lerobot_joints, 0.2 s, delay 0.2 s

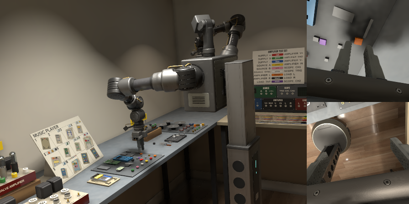R joints 9 135 5 129 -69 43 136, 305 -465 436, 0 0 -100, 0 -100 0, 110. L joints 87 16 -119 100 -61 -8 2, 472 134 37, 0 0 -100, 16 -99 0, 24. Torso joints 792. Base. Camera -642 1603 623, 55 -82 -16, -83 -55 -9
{"right_j1.pos": 8.9, "right_j2.pos": 134.8, "right_j3.pos": 5.1, "right_j4.pos": 128.7, "right_j5.pos": -68.8, "right_j6.pos": 42.8, "right_j7.pos": 135.5, "right_grip.pos": 100, "left_j1.pos": 87.2, "left_j2.pos": 15.6, "left_j3.pos": -119.1, "left_j4.pos": 99.6, "left_j5.pos": -60.6, "left_j6.pos": -7.5, "left_j7.pos": 2.2, "left_grip.pos": 22, "t1.pos": 792.1, "forward.pos": 0.0, "left.pos": 0.0, "turn_left.pos": 0.0}

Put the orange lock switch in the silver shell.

{"right_j1.pos": 8.9, "right_j2.pos": 134.8, "right_j3.pos": 5.1, "right_j4.pos": 128.6, "right_j5.pos": -68.8, "right_j6.pos": 42.8, "right_j7.pos": 135.4, "right_grip.pos": 100, "left_j1.pos": 85.5, "left_j2.pos": 15.2, "left_j3.pos": -119.7, "left_j4.pos": 97.6, "left_j5.pos": -59.6, "left_j6.pos": -8.3, "left_j7.pos": 0.8, "left_grip.pos": 22, "t1.pos": 792.1, "forward.pos": 0.2, "left.pos": 0.0, "turn_left.pos": 0.0}
